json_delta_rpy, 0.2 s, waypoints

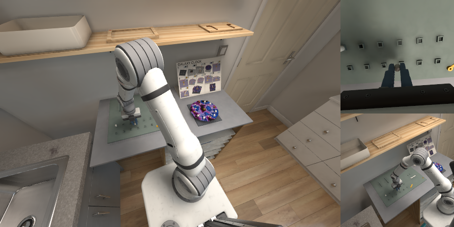R 511 184 62, 1 1 -100, -9 -100 -1, 12. Base. Head -21 50. Camera -4 122 705, 60 -23 -76, -36 -93 0

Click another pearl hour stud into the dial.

{"arm": {"position": {"x": 0.8, "y": -60.7, "z": 6.0}, "rotation": {"roll": -0.5, "pitch": -0.3, "yaw": -0.4}, "grip": 0.00}, "base": {"forward": 0.5, "left": 0.0, "turn_left": 0.0}}
